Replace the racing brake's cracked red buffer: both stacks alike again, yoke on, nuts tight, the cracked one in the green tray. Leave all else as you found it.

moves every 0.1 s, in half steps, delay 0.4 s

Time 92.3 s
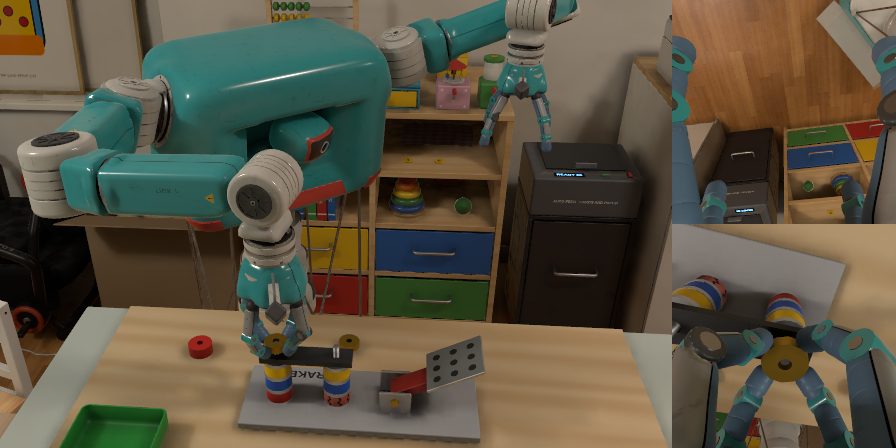C530 R484639432500600500417500555026t500481623i520500623m500520623r481500623e416594460 L582621553500600500415500447126t500573623i573500623m500427623r427500623e608580619

Ri502500500
R499496502500526500500
R499496502500568500500i501500500m500501500e500492500
R499498502500594500500
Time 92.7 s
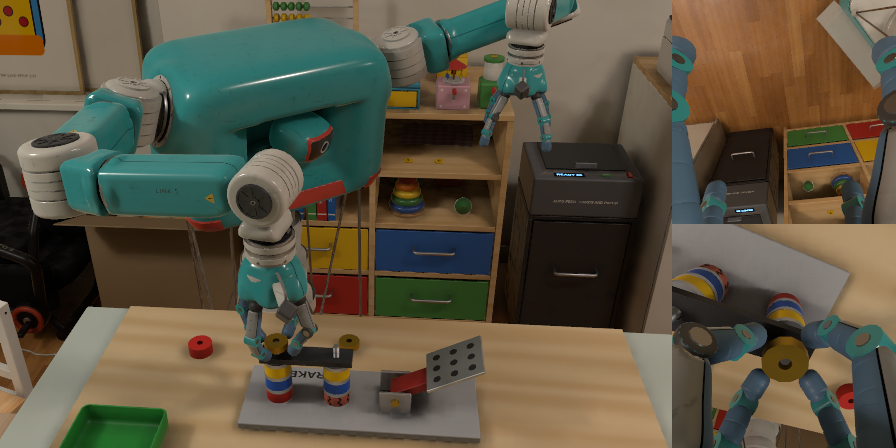C530 R484639432500600500413500550036t500475623i525500623m500525623r476500623e416594460 L582621553500600500415500447126t500573623i573500623m500427623r427500623e608580619

R499498502500602500500r499500500
R499496502500602500500
R499496502500602500500e500492500
R499498502500604500500
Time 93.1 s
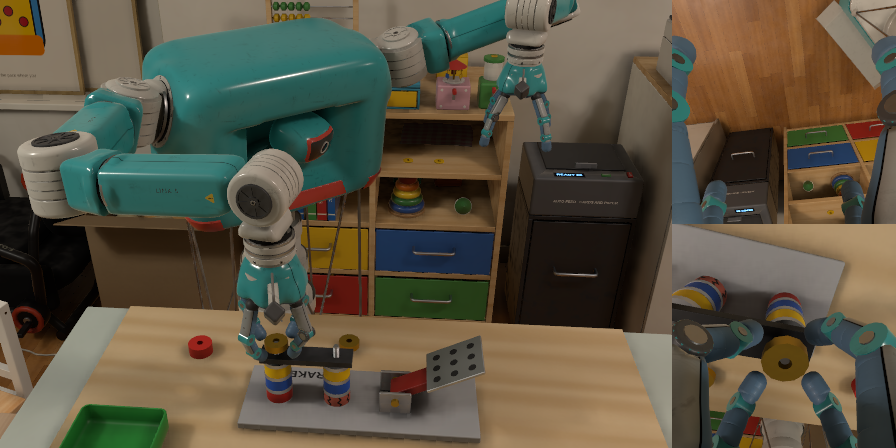C530 R483639433500600500428500569040t500473623i527500623m500527623r473500623e416593460 L582621553500600500415500447126t500573623i573500623m500427623r427500623e608580619

R499496502499602502500
R499498502499602502500
R500496500500602500500e499492502 Le500502500
R499496502498602499500
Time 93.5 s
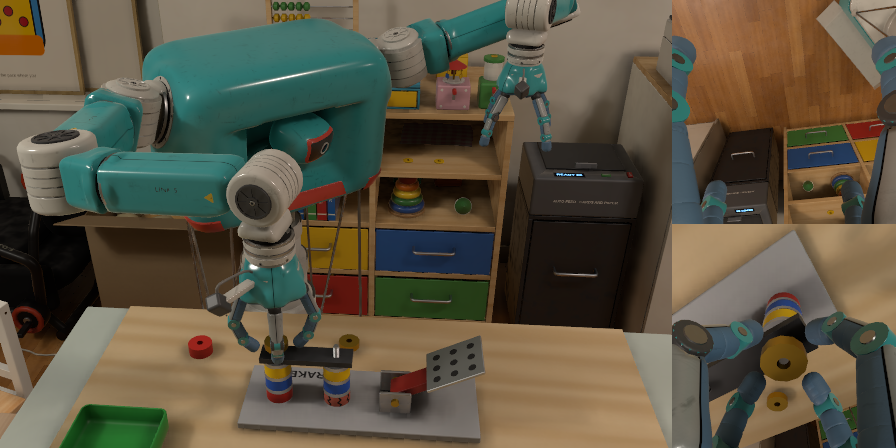C530 R483639432500600500497500600041t500473623i527500623m500527623r473500624e416592460 L582621553500600500415500447126t500573623i573500623m500427623r427500623e608580619

R499496502498602499500
R499498502500602500500
R499498502500602500500e502492501
R499498502500602500500
